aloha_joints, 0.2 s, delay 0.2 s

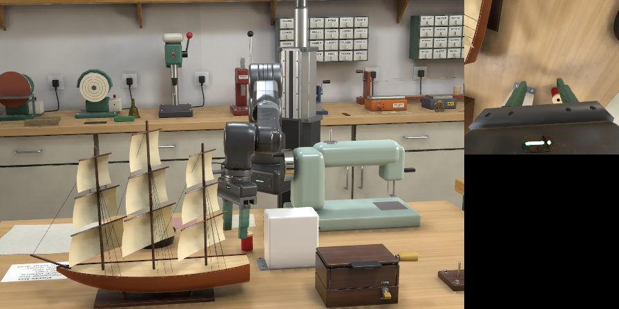R joints -37 77 22 -3 79 57, 722 396 81, 7 -2 -100, -34 -94 0, 62. Torso joints 461. Camera 1799 1286 561, -75 -62 -21, -64 77 -2
[-0.641, 1.342, 0.385, -0.058, 1.372, 0.999, 0.56, 0.461]

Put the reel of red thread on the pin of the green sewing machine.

[-0.631, 1.326, 0.421, 0.000, 1.389, 0.979, 0.56, 0.461]
